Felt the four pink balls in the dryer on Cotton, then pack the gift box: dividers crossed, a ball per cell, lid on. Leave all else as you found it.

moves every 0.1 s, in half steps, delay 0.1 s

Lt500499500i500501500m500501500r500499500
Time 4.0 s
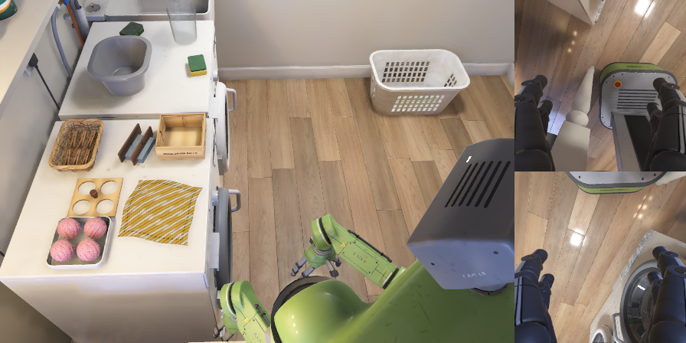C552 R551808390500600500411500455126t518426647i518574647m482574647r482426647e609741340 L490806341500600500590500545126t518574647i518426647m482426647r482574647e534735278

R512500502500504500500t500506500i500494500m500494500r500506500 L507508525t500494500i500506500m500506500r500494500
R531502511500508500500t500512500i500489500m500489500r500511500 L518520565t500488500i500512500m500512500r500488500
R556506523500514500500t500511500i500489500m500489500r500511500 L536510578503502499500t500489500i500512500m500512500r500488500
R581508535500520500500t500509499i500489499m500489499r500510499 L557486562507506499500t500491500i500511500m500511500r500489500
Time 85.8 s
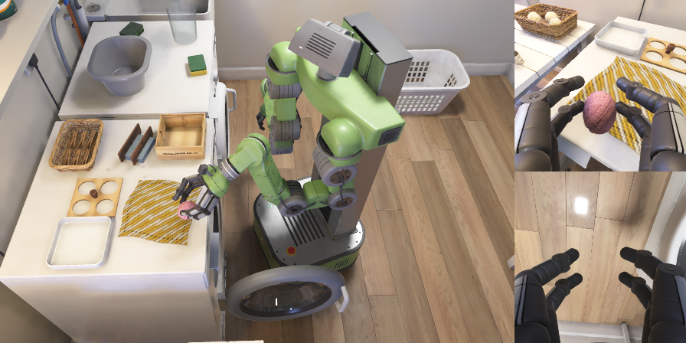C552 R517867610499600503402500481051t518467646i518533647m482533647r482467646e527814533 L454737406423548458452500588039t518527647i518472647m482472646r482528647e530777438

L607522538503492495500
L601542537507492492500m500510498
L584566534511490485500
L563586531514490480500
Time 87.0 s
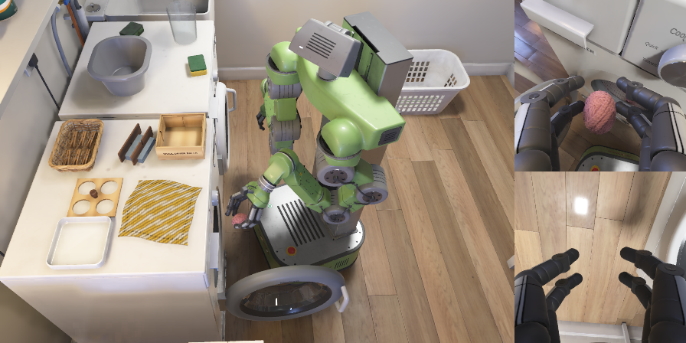C552 R517867610499600503402500481051t518467646i518533647m482533647r482467646e527814533 L485789425439570463447500585039t518527647i518472647m482472646r482528647e572801445

L498614524498518503500r500491498
L498614524498518503500
L497614526500518504500
L497614526500520504500
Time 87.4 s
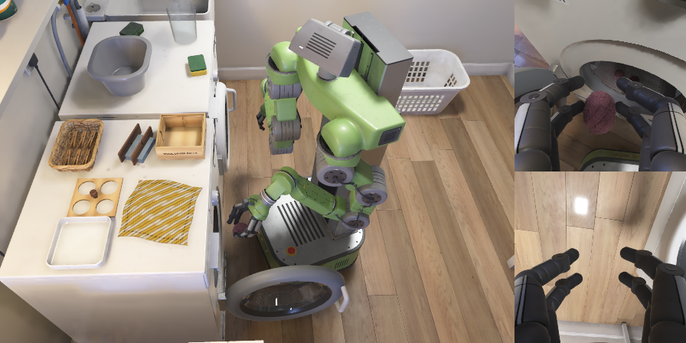C552 R517867610499600503402500481051t518467646i518533647m482533647r482467646e527814533 L484816430433568471460500591039t518527647i518472647m482472646r482528647e594807442

L495614525500520504500m500509499
L492614526500518504500
L483614525500518504500
L471610523499520502500m500509498
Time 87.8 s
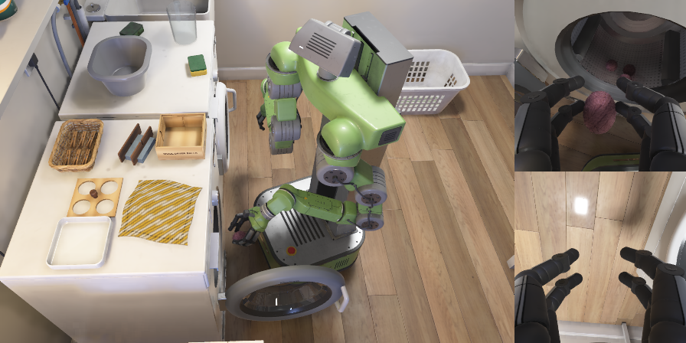C552 R517867610499600503402500481051t518467646i518533647m482533647r482467646e527814533 L482839436428566479472500596039t518527647i518472647m482472647r482528647e603807441

L457606519500518500500
L443600516501518498500
L429592512502516497500m500508498
L419582509503516495500r500492498
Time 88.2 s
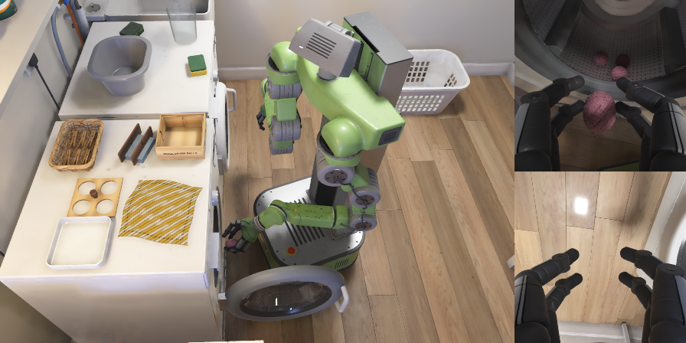C552 R517867610499600503402500481051t518467646i518533647m482533647r482467646e527814533 L471861439427567488484501599039t518527647i518472647m482472647r482528647e594813444

L411576507501514494500
L407572502501514494500m500508497
L402566495503512490500
L400558482502508488500
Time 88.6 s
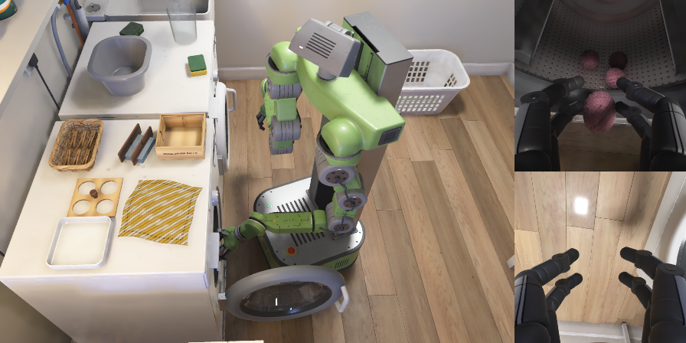C552 R517867610499600503402500481051t518467646i518533647m482533647r482467646e527814533 L455875440428570495493501600039t518527647i518472647m482472647r482528647e579819446

L400552470502506485500
L403546461500504484500
L414544460501500487500
L441552471501500489500
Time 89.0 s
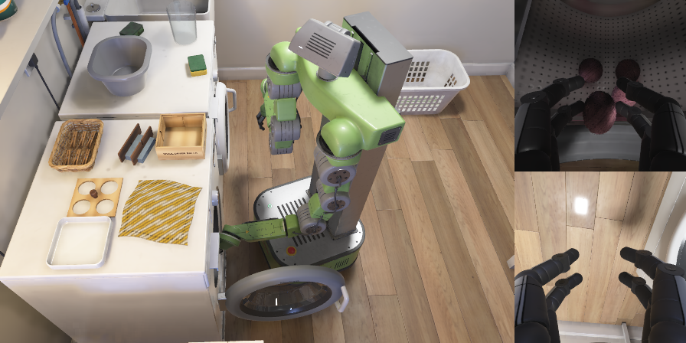C552 R517867610499600503402500481051t518467646i518533647m482533647r482467646e527814533 L435886434436576498497500600039t518527647i518472647m482472646r482528647e553820444

L466558483501500494500
L483558493
L494554499
L497546501m500508499
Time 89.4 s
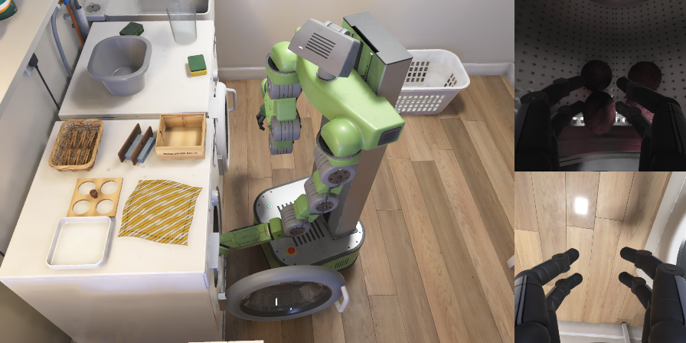C552 R517867610499600503402500481051t518467646i518533647m482533647r482467646e527814533 L428900431439579498497500600039t518527647i518472647m482472646r482528647e535818442

L498532499
Lr500493498
hold
hold
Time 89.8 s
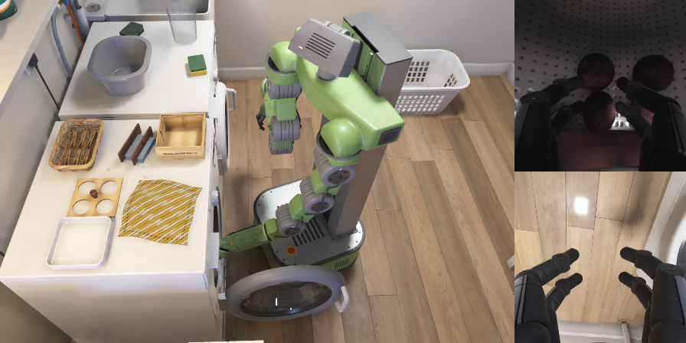C552 R517867610499600503402500481051t518467646i518533647m482533647r482467646e527814533 L427904431439579498497500600039t518527647i518472647m482472647r482528646e532817441

hold
hold
L502500501
L500500500
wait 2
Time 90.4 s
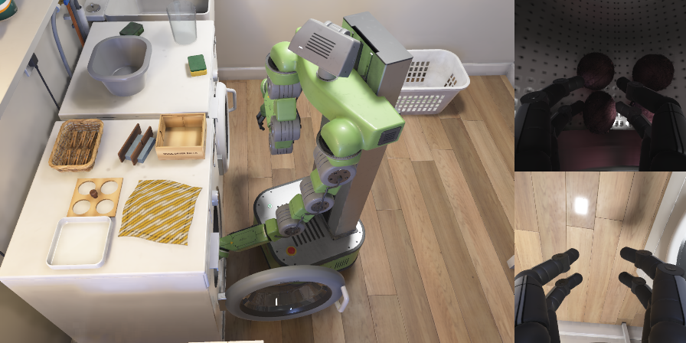C552 R517867610499600503402500481051t518467646i518533647m482533647r482467646e527814533 L427904431439579498497500600039t518527647i518472647m482472647r482528646e532817441

L500500500m500509498
hold
hold
Lt500505500i500495500m500504498r500497499
Lt500511500i500490500m500497499r500504500
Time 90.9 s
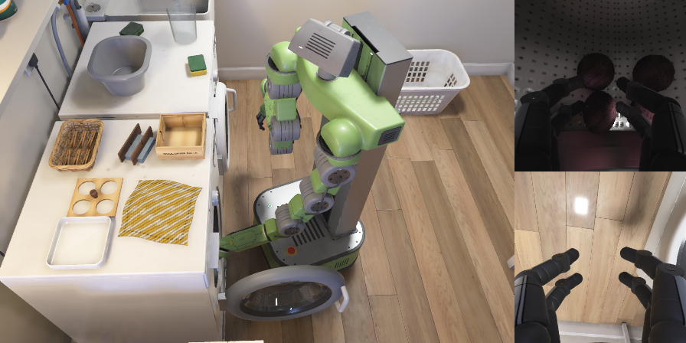C552 R517867610499600503402500481051t518467646i518533647m482533647r482467646e527814533 L427905431439579498497500600039t518527647i518472647m482472647r482528646e532817441

Lt500511500i500489500m500494499r500507500
Lm500492500r500508500
Lm500492501r500507500
Lm500494501r500505500
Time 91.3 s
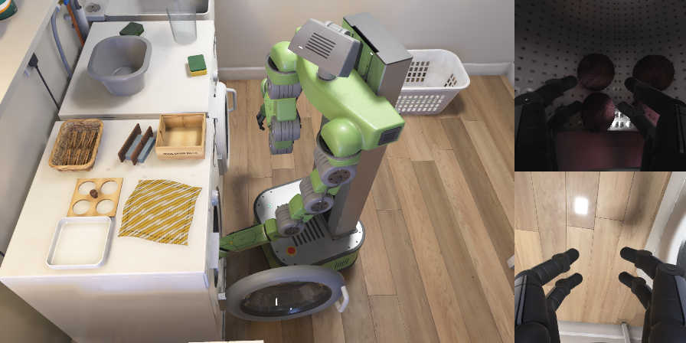C552 R517867610499600503402500481051t518467646i518533647m482533647r482467646e527814533 L427904431439579498497500600060t518538647i518462647m482467646r482534646e532817441

hold
hold
hold
hold
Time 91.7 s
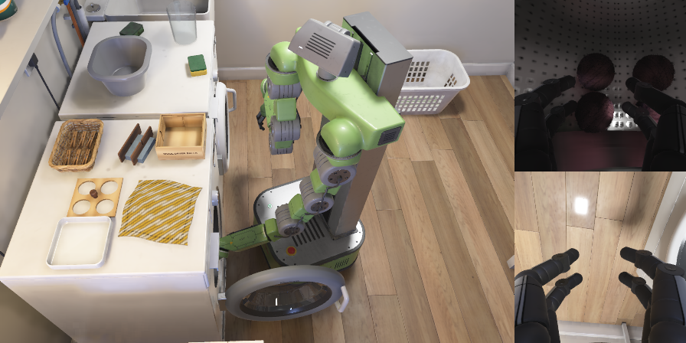C552 R517867610499600503402500481051t518467646i518533647m482533647r482467646e527814533 L427904431439579498497500600062t518539647i518461647m482461647r482538646e532817441

L502496501m500499500r500501500
L503480499t500501500i500499500
L506458501m500499500
L514428503r500501500
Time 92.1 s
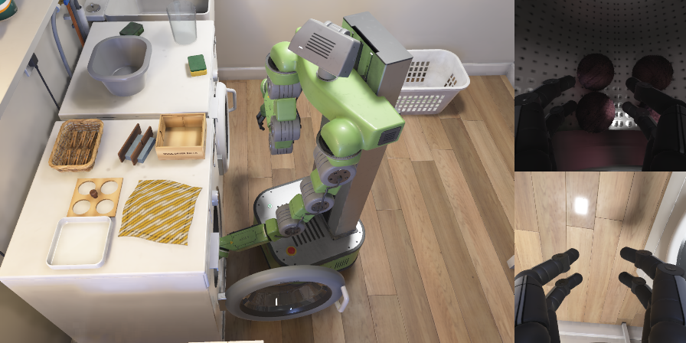C552 R517867610499600503402500481051t518467646i518533647m482533647r482467646e527814533 L428903431439579498497500600062t518539647i518461647m482461647r482539646e533817441

L526412510501500503500
L553418524500500509500
L578436537499500513500
L593450546500500516500
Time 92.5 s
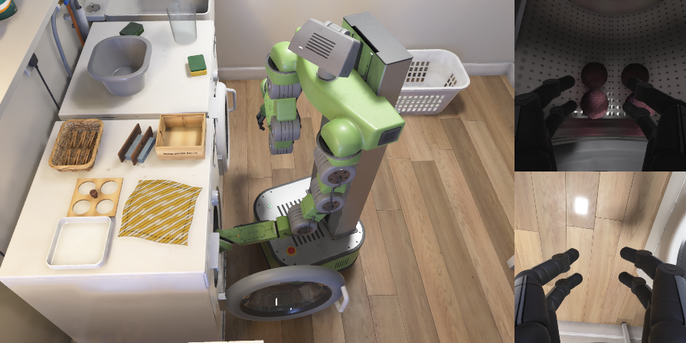C552 R517867610499600503402500481051t518467646i518533647m482533647r482467646e527814533 L433887433437577498497500600064t518540647i518460647m482460647r482540646e547820444

L591450550500500516500
L588448552500500512500
L584444555500500509500
L580442553500500509500
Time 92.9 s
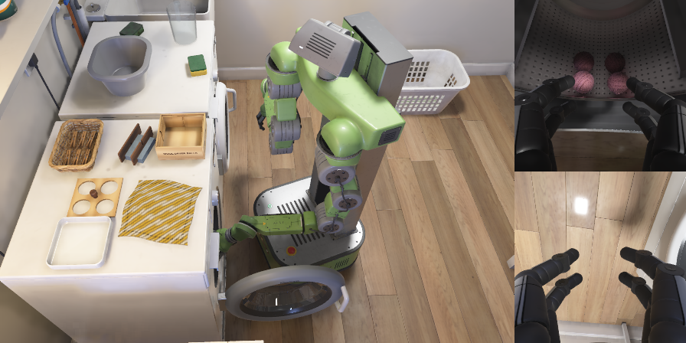C552 R517867610499600503402500481051t518467646i518533647m482533647r482467646e527814533 L452876443430571497496500600064t518540647i518460647m482460647r482540646e572819446

L574444552
L560454541501502505500
L540468530
L521484516
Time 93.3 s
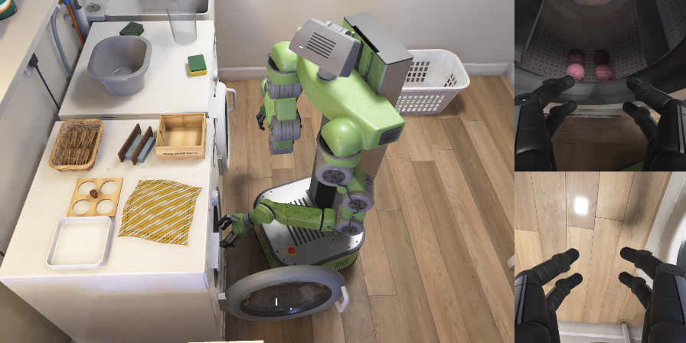C552 R517867610499600503402500481051t518467646i518533647m482533647r482467646e527814533 L468864454426567497497500600064t518540647i518460647m482460647r482540646e590814439

hold
hold
hold
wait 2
L500502500
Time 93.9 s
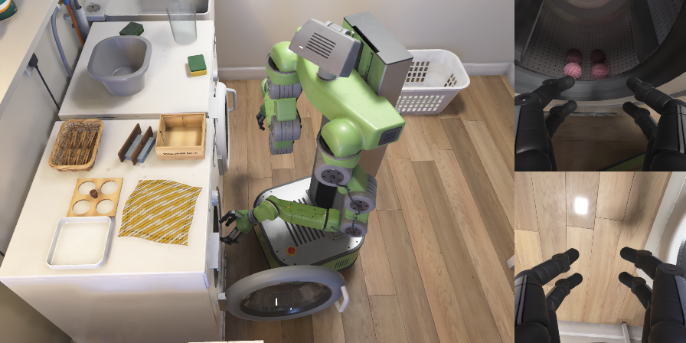C552 R517867610499600503402500481051t518467646i518533647m482533647r482467646e527814533 L469863455426567498497500600064t518540647i518460647m482460647r482540646e590814438

hold
hold
hold
B498500503
B493500511
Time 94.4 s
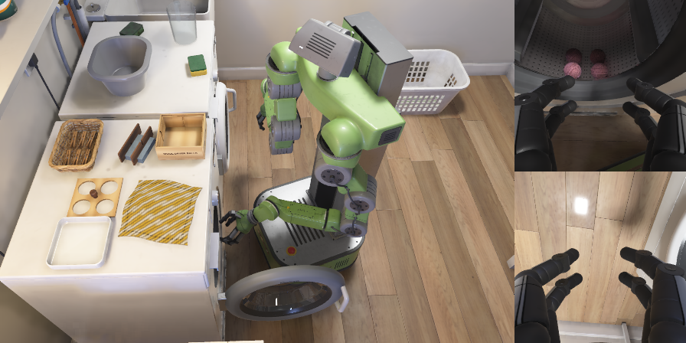C552 R517867610499600503402500481051t518467646i518533647m482533647r482467646e527814533 L469863455426567498497500600064t518540647i518460647m482460647r482540646e590814439

B485499523
B477498537
B469497548
B463496558
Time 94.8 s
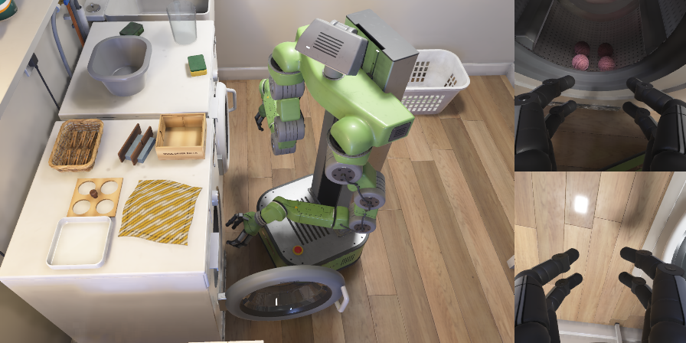C552 R515867609499600503404500473051t518467646i518533647m482533647r482467646e530814533 L479863451427567492489500599064t518540647i518460647m482460647r482540646e599814443

B458495566
B454495573
B451494578
B450494581
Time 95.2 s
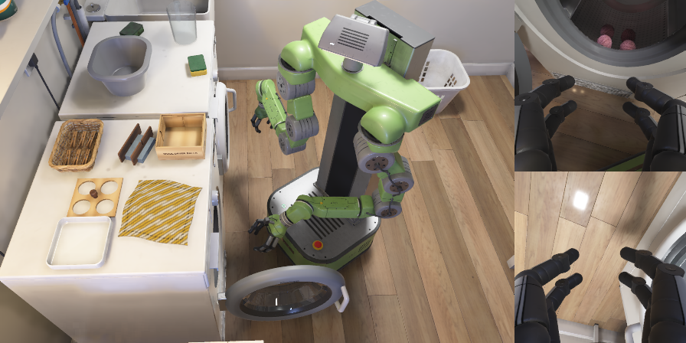C552 R509867606498600503412500452051t518467646i518533647m482533647r482467646e542814535 L510863444430567476467500595064t518540647i518460647m482460647r482540646e630814464

B450494581
B451494579
L500500500 B453494574
B457495569
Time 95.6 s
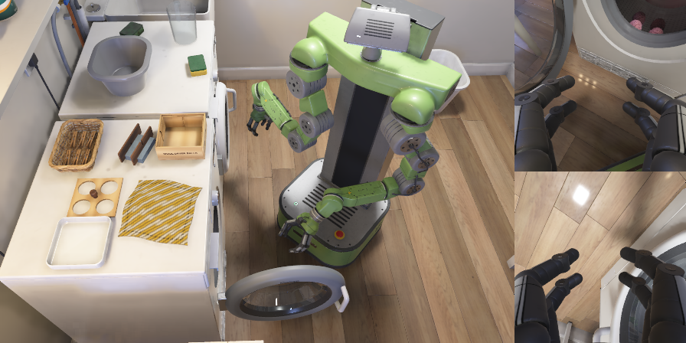C552 R505867602498600503424500435051t518467646i518533647m482533647r482467646e549814538 L538863443436567462449500586064t518540647i518460647m482460647r482540646e649814484

B462496561
B468497551
B475498540
B482498528
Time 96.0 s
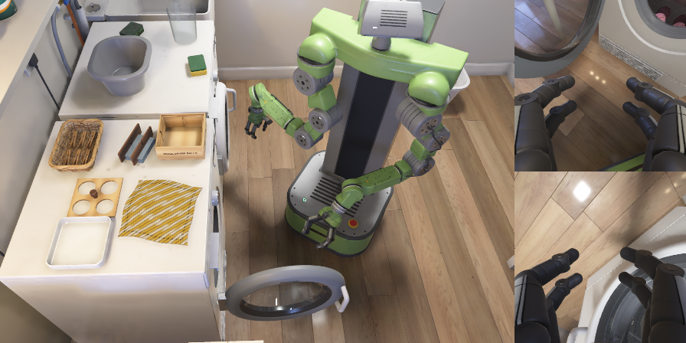C552 R502867599497600502436500423051t518467646i518533647m482533647r482467646e557814543 L561863448443567452435500576064t518540647i518460647m482460647r482540646e665814508

B490499515
hold
hold
hold
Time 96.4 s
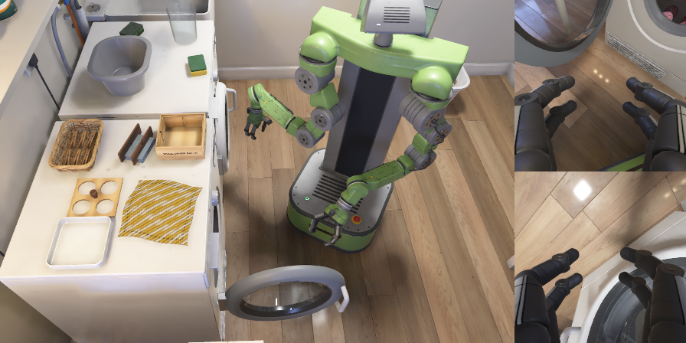C552 R501867598497600502439500421051t518467646i518533647m482533647r482467646e559814545 L566863449445567450432500574064t518540647i518460647m482460647r482540646e668814516

hold
hold
L509492484501506498500t500497500i500503500m500503500r500497500
L517484462501514494500t500495500i500505500m500505500r500495500
